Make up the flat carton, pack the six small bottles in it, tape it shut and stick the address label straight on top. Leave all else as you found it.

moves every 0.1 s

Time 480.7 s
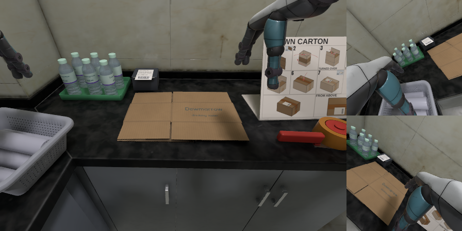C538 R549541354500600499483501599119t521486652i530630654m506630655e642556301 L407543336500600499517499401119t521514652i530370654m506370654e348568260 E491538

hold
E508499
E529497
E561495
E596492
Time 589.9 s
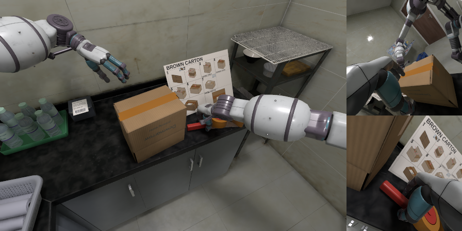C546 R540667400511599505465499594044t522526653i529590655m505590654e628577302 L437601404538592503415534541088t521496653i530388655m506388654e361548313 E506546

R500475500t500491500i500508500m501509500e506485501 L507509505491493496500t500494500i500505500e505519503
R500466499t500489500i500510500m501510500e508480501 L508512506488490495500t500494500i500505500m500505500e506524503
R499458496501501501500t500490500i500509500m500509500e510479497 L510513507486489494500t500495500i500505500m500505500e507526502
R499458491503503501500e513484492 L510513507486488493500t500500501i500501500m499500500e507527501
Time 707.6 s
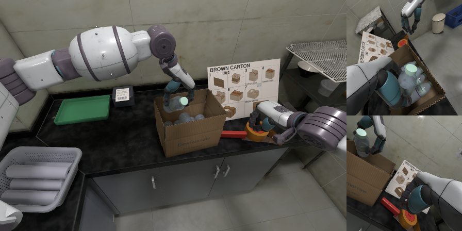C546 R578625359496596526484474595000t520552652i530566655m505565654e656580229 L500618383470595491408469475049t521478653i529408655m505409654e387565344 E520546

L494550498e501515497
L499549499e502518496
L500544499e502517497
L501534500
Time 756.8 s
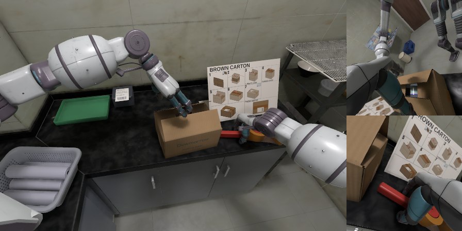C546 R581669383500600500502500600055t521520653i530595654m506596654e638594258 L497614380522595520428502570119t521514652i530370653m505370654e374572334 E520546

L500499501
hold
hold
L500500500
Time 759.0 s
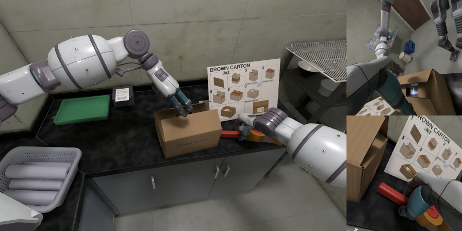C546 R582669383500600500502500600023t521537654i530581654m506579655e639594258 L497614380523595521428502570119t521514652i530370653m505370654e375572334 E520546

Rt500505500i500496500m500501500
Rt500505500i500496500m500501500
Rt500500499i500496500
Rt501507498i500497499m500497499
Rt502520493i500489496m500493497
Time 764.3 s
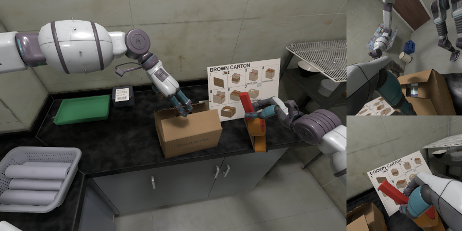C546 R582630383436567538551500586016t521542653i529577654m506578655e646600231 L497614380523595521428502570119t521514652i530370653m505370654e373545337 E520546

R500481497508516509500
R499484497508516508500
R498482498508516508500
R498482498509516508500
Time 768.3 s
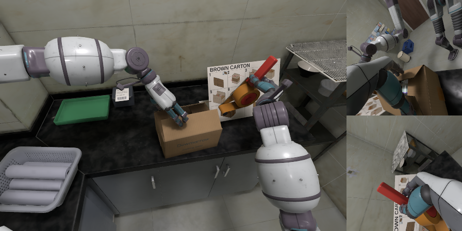C546 R583599402473500596588541525016t521541653i531577654m506578654e586646246 L494629379522595520428502570114t522509653i529376655m506374654e372549336 E520546

Rt507532487 L497516498t500490501i500510500m500511500
L497517498t500500501i500510499m500504500
L497519498t500494502i500501501m500500501
L497519498t501491501i500502501m500502500
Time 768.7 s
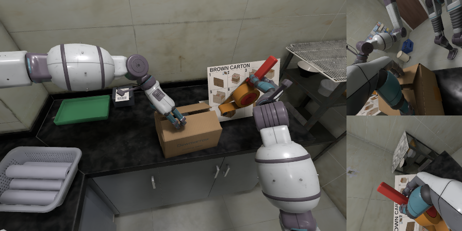C546 R583599402473500596588541525016t521541653i531577654m506578654e586647246 L493635379523595521428502570104t519505654i529382655m505380655e372552336 E520546

L498517499t502488501i501502501e501504500
L499515500t502490501i501505501m500504500e502503501
L499514499499500500500t502490501i502506501e502503501
L499513499
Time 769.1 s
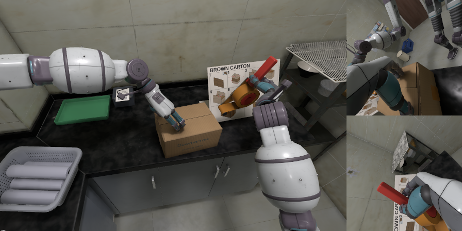C546 R583600403473500596588541525016t521541653i531577654m506578654e586647246 L493638379523595521428502569098t518502653i527383655m505384655e372553337 E520546

Lt503489501i502507501m500502500
L500509500t503487501
Lt503486501i502508501m500502500
Lt503485501i502509501m500502500
R503504502499500503500 Lt504485501i502511501m500503500
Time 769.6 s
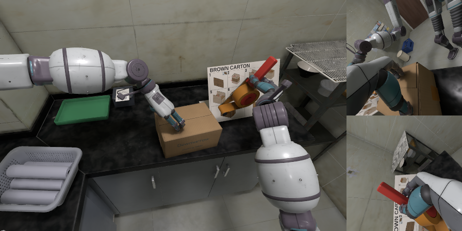C546 R583599403473500596588541525016t521541653i531577654m506578654e586647246 L493638379523595521427502569094t517499653i527383655m505386655e372553337 E520546

R508513504497499508500 Lt504484501i502512501m500503500
R512524505495499514500e503500499 Lt504483501i502513501m500504500
R515530506494499517500e505500499 Lt505483501i502514501
R516533507493499519500e505499500 Lt505483500i502514500m500504499
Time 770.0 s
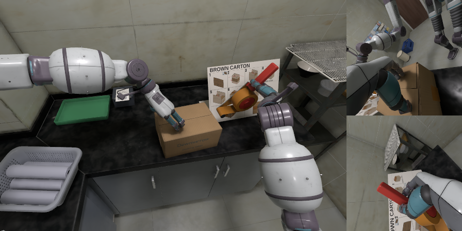C546 R586606404472501596581553523016t521541653i531577654m506578654e587647246 L493638379523595521428502569086t517494654i528385655m506389655e372553337 E520546

R517533507492498519500 Lt505483499i502515500m500504499
R517533507492498519500 Lt505483499i502515500m500504500
R517534506492499519500 Lt505486499i501514500m500504500
R514534506493499519500e504498502 Lt504495500i501509500m500501500
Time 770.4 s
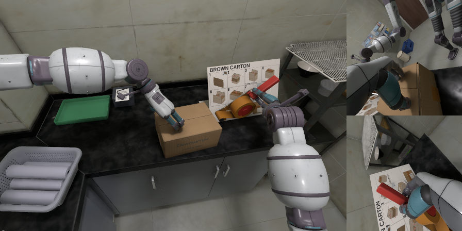C546 R594621406469503595562577517016t521541653i531577654m506578654e588646246 L493638379523595520428503569069t517482653i528391655m506395654e372553336 E520546

R511534505493499519500t508532488e504497502 Lt504501500i502506500m500498500
R506534503493499519500e500499501 Lt504506500i502503500m500496500
R497530500494500518500e494502501 Lt504508501i502501501
R488521498494500516500 Lt504509501i501500501m500497501
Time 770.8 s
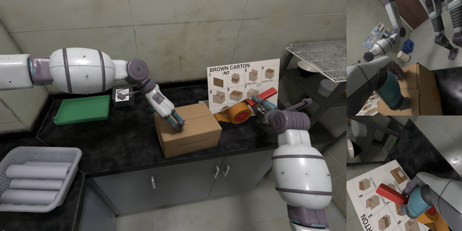C546 R596635407468503595540591511016t520541653i531576654m506579654e588646246 L493638379524595520428503569069t518482653i528393654m506392654e372553337 E520546

R485507497495500514500t510532487m500486494 Lt503509501i501498501
R488492498496500511500 Lt504510500m500498500
R491484500497500508500 Li502498500
R494478501t514532487m500482493 Lt504509500
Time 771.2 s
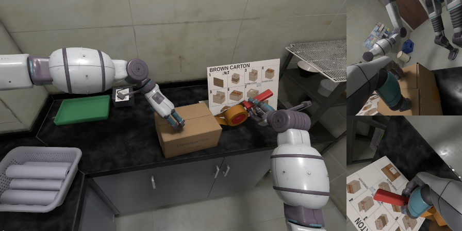C546 R592634406468503595526596506017t516542653i532574654m507583655e585647247 L493638379524595520428503569075t518486653i528393655m506390654e372553336 E520546

R496475501 Li502497500
R497475501499500501500 Lt503507501
R495475500500500499500t517532487i498482492m499480492e506495508
R492476500501500494500 Lt503507500
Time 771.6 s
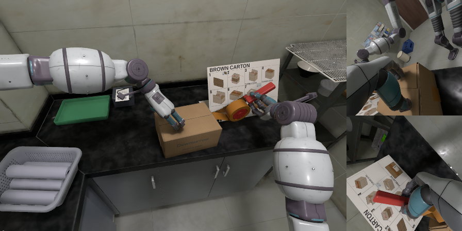C546 R591624405468503595527596506017t516542652i531574654m507583655e586645251 L493638379523595520428503569076t518487653i528392655m506389654e372553336 E520546

R488477498503500488500t518532487
R483477498505499484500
R482478497505499482500t519532487
R482478497505500482500
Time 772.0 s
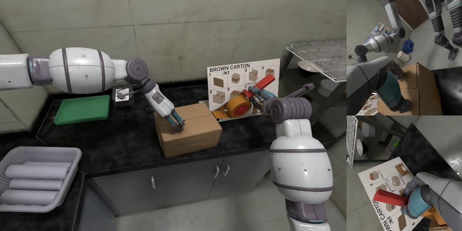C546 R586616404468505595548587512017t516542653i531574654m506582655e588644250 L493638379524595520428503569078t518489653i528392655m506389654e372553336 E520546

R483478496505500482500e502499498
R482479496506500482500t519533487m500481493e502500497 Lt503506501
R479481496506500482500e501501497
R476484495505500482500
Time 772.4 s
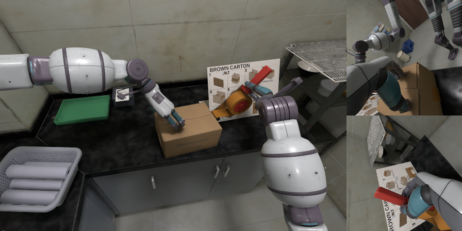C546 R580608402470505595569570518017t519541653i531575654m505581654e588645249 L493638379523595520428503569078t518489653i528392655m506389654e372553336 E520546

R474484495505500482500
R474484495505500482500
R473485495506500482500t518533486m501484494
R474485494506500481500e499501498
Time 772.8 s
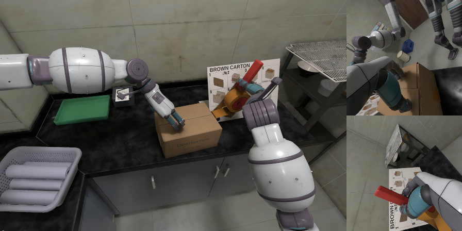C546 R572602400471507596583551522016t520541653i531575654m505580654e587646248 L493638379523595520428503569078t518489654i528392655m506389654e372553336 E520546

R473486494505499481500
R474488494505499482500
R472492494506499482500
R471495494506500482500e496503496
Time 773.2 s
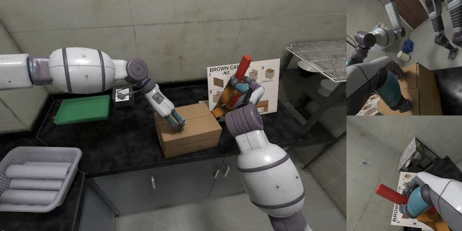C546 R561597397472507596594521526016t522541653i531576654m505579654e587646247 L493638379523595520428503569078t518489654i528392655m506389654e372553336 E520546

R470497494505500482500e498502497
R471497494505500482500e498502497
R471498494505499481500e498502497
R472498494505499482500e498502497
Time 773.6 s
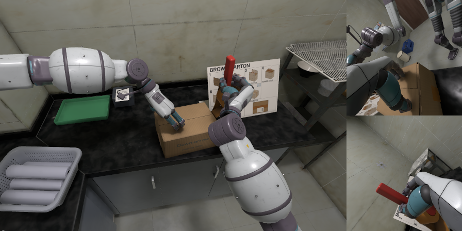C546 R551596394474507596596497526016t523541653i531576654m505579654e586647246 L493638379523595520428503569078t518489654i528392655m506389654e372553336 E520546

R473498494505500484500e498501498
R474499494504500487500e496502499
R475500495503500491500e493503500
R475502495502500495500t513533486i498479491e489505501
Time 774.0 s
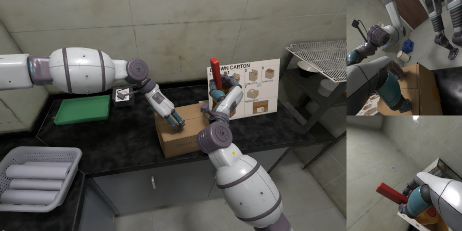C546 R539595391475506597593472525016t523541653i531576654m505578654e585647246 L493638379523595520428503569079t518489654i528392655m506389654e372553336 E520546

R475502495e485505501
R474502495e482506501
R475500495e481506502
R474501494500501502500i499481493e480506502
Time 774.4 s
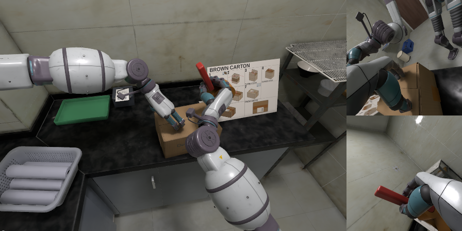C546 R530595388476506597592469525017t520541653i530575653m505580655e580649246 L493638379523595520428503569079t518490654i528392655m506389654e372553337 E520546

R472502494
R469502494
R465503493t520534486m501482493
R466504493e475506501
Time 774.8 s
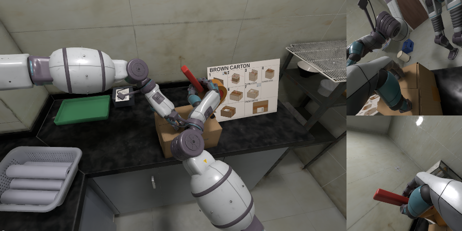C546 R518595385477505597592468523017t518541653i530574653m506582655e571651247 L493638379523595520428503569079t518490654i528392655m506389654e372553337 E520546

R470504494e478505501
R479504496e483503501
R489505499
hold
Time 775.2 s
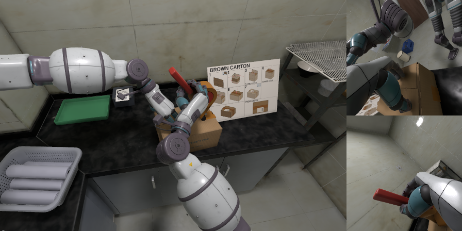C546 R509595382477505597592468523017t519541653i530575653m507581655e565652247 L493638379523595520428503569079t518490654i528392655m506389654e372553337 E520546

hold
L499503501t504505500
L499496504i502497500m500499500
L497491516496500498500t503505500i501496500m500498500
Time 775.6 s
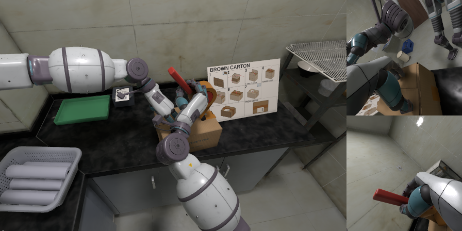C546 R509595382477505597592468524017t519540653i530575653m507581655e565652247 L493637379523595520428503569084t521494654i530390655m506389654e372553336 E520546

Rm499481492 L494488531492500496500t501504499m500497500
L490495545488500493500e518509512
L488503553486501492500t500502500i500499500e528515517
L486513555485500492500e535521520
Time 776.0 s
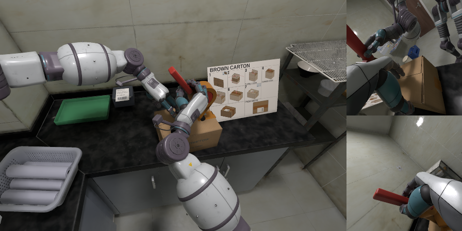C546 R509595382477504597592468523017t519540653i530575653m506581655e565652247 L489635396533594504430522568090t521497653i529387655m505387654e378556340 E520546

L488518549486500493500e538524520
L492522532491500496500
L497520515
L500517504500499500500e507516500
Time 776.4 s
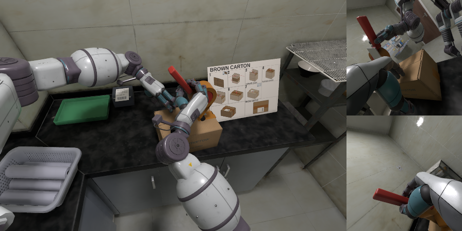C546 R509594382477505597592468523017t520540653i530575653m506581655e565652247 L486641406538592493431533565090t521498653i530387655m505387654e390564345 E520546

L500514501e502515497
hold
L500509500i501501500
Li502503500
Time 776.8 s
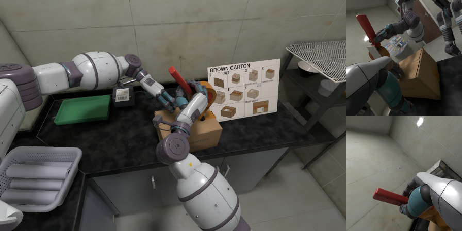C546 R509595382477504597592468524017t520540653i530575653m506581655e565652247 L486644407539592493431534564092t521497653i528384654m505387654e391568346 E520546

hold
hold
R491506499 Li502505501
R480506496498500502500 Li503505501
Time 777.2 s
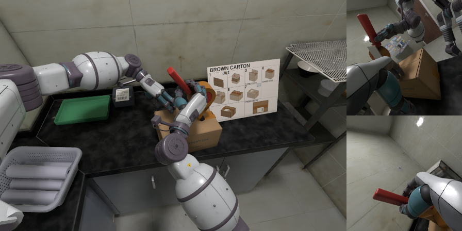C546 R507595382477504597592468524017t520540653i530574653m506581655e564652247 L486644407539592492431535564092t521498653i529385654m505387654e391568346 E520546

R470506494498501501500
R467507493498501500500e476503501 Li502505501
R464507492e475502501 Li502506501
R465506492499500501500e475502501
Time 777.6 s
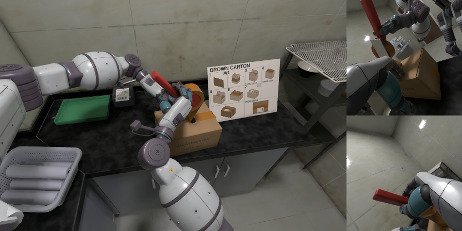C546 R494596378478505597591465523017t520540653i530574653m506581655e556653248 L486644407540592492431535563092t521498653i530385654m505387654e391569346 E520546

R465506492499500501500e472502500 Li502507501
R464507492498500500500e482499508 Li502507501
R463505492498500501500e493492521
R465505493498501501500e501487530 Li502507501
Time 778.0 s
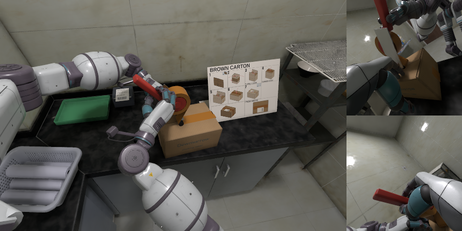C546 R479596374479506597590461522017t520540653i530574653m506581655e550652252 L487643407540592492431535563091t521498653i530386654m505387654e391569346 E520546

R466507494499500500500e504484534
R467508494499500498500e505482534 Li502508501
R469510494500500496500e504482532
R471510494500500494500e502483528
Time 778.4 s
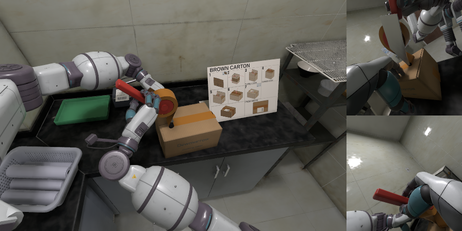C546 R467598370480505598587454520017t520540653i530574653m506581655e552645266 L487643407540592492431535563091t521498653i530386654m505387654e391569345 E520546

R473512495500500494500e500484526
R473511495500499494500t519535485i499483493e497485524 Li502508501
R473510495501499493500e492489517
R473510494501500493500e488495509 Li502509501
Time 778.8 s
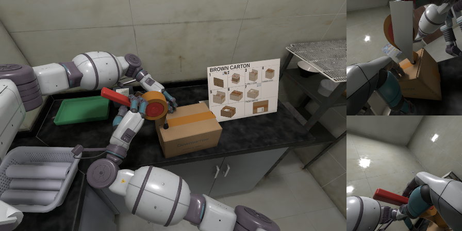C546 R456602367480505598580443519017t520540653i529574653m506581655e552639275 L487643407540591492431535563091t521498653i530386654m505387654e391568345 E520546

R479509496501500491500
R486509497501499489500
R492508499502499487500
R494507499503499486500
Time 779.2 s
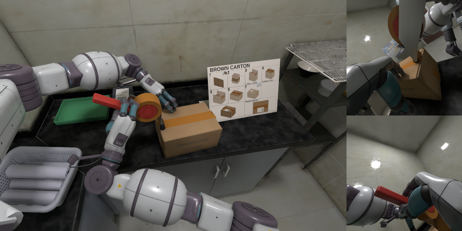C546 R451605366481505598568428517017t522540653i529575653m505579654e551637278 L487643407540591492431535563091t521498653i530386654m505387654e390568345 E520546

R494507500503499486500 Li501510501
R495507500503499486500m501485493e510498501
R495507500502499486500e508503494
R495507499503499485500t513535485m501487494e508504494
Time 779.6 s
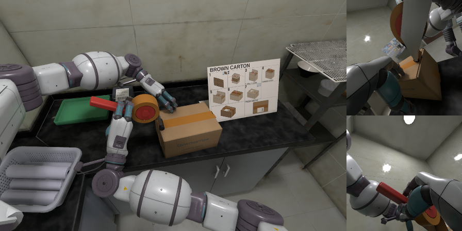C546 R448608365481505598550414514016t526540653i529576654m505577653e556636279 L487643407540591492431535563091t521498653i530386655m505387654e391568345 E520546

R495507499503499485500e507504493
R495508499503499485500t509534486e507505492
R495508500503499485500e508502495 Li502510501
R495508500503499485500e511497502
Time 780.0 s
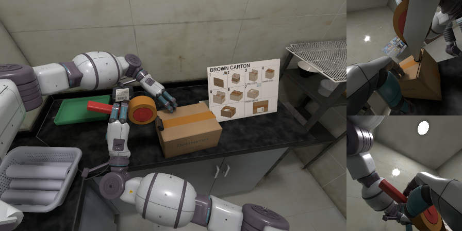C546 R446610365481504598532406510015t530540653i529576654m505574653e559637276 L487643407540591492431535563091t521498653i530386655m505387654e391568345 E520546

R496507500503500484500t505534486i501480493m501491496e513493507
R496507500503500485500t503533486
R496507500503499486500
R496506500503499488500t499533487i499479492m500494497 Li501511501
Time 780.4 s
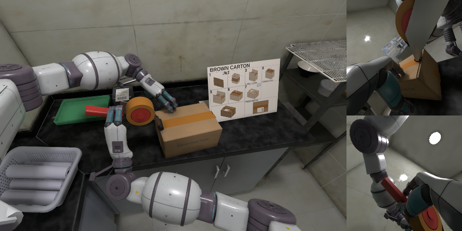C546 R445613364482503598511401505013t533541653i530577654m506571652e563635279 L487643407540591492431535563091t521498653i530386655m505387654e391568345 E520546

R498503500502499492500
Rt496533487
R500500501
Rt495532487i501478492m500496498
Rt494532487
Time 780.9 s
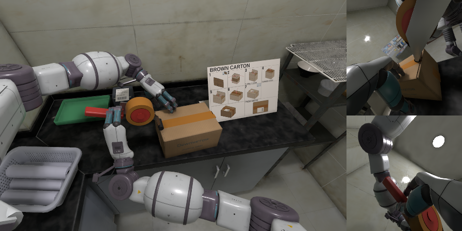C546 R444614364481503598504400504013t533541653i528577654m506571651e565633280 L487643407540591492431535563091t521498653i530387655m505387654e391568345 E520546

hold
Rt492532487m501496498
R500501502
Rt491532487i500477491 Li501511501
hold
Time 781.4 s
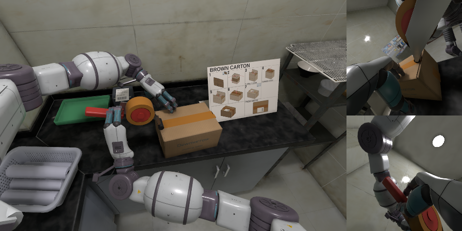C546 R444614364481503598505400504013t532541653i529577654m506571651e565633280 L487643407540591492431535563091t521498653i530386655m505387654e391568345 E520546

Rt490532487
hold
Rt489532486
R496504500500500497500
R489511498501500494500t488532486i502477491
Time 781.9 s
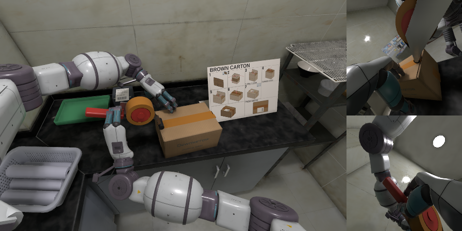C546 R443615364481503598503400504013t530541653i527577654m506572652e565633280 L487643407540591492431535564091t521498653i530387655m505387654e391568345 E520546

R484515496502500492500
R483514496502500493500t487533486m500496499
R485511497502500495500 Li501512501
R486510497501500496500e488509491
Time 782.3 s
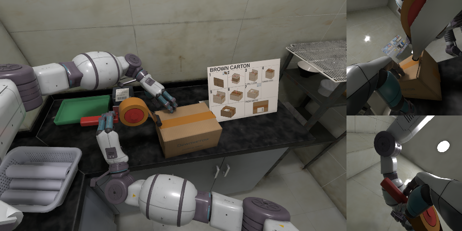C546 R438620362482502598496400501014t528541653i530577654m505574653e560634280 L487643407540591492431535563091t521498653i530387655m505387654e391568345 E520546

R487510497501500496500t488533486i500478491m501494497e487515483
R487510497501500496500e486518479
R488509497501500496500t487533486m501493497e486516480
R488510497501500496500e486515480
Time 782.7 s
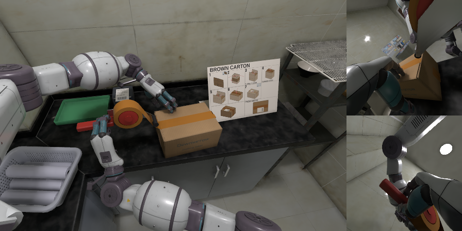C546 R432623361482501598492400500015t526540653i530577654m506574653e554641273 L487643407540591492431535563091t521498653i530387655m505387654e391568345 E520546

R489510498501500496500e487511485
R489511498501499496500 Li501512500
R492512499501499496500
R495514499502500495500
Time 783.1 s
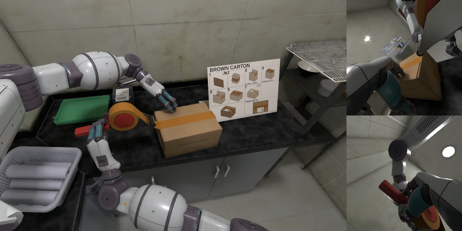C546 R428628360482501598487401498015t523540654i530576654m506575653e550643269 L487643407540591492431535564091t521498653i530387654m505387654e391568345 E520546

R498516500502500495500e498502496
R498516501501500495500e497507489
R499517501501500494500t490533486i500480492e497507488
R499517500501500494500
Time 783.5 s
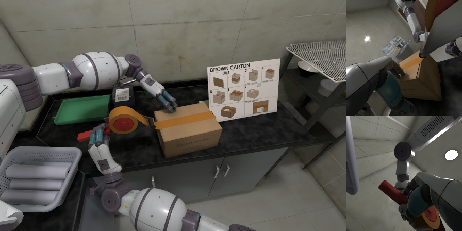C546 R427634360482500598482402497016t523540653i530576654m506575653e549646265 L487643407540591492431535564091t521498653i530387654m505387654e391569345 E520546

R499516500502500494500
R498517501501500495500 Li502511501
R498516501501500495500
R498513501501500495500
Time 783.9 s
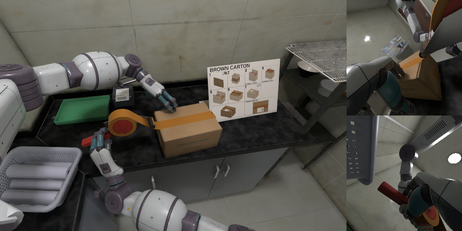C546 R427641360482499598475403494016t520540653i531576654m506576654e548646265 L487643407540591492431535563091t521498653i530386654m505387654e391569345 E520546

R499509500
hold
Li501512501
R500500501
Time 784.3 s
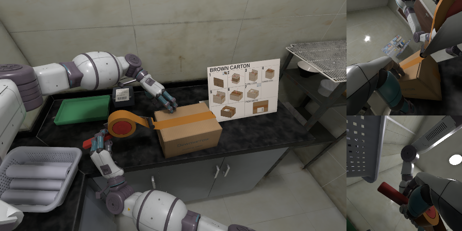C546 R426643359482499598474404494016t519540653i531576654m506577654e548646265 L487643407540591492431535563091t521498653i530387654m505387654e391569345 E520546

hold
hold
Rt495533486
hold
Li501512501
hold
hold
Rt496533486
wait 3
R501504501499500503500 Li501513501
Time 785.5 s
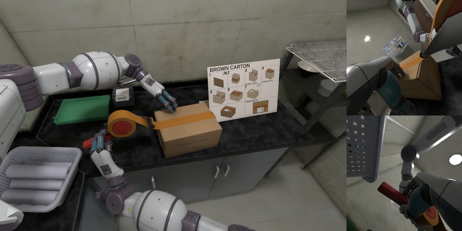C546 R426643359482499598474404494016t519540653i531576654m506577654e548646265 L487643407540591492431535563091t521498653i530387655m505387654e391569345 E520546

R502507502498500507500t497534486
R503509502498501510500
R503508502498501510500
R502505501
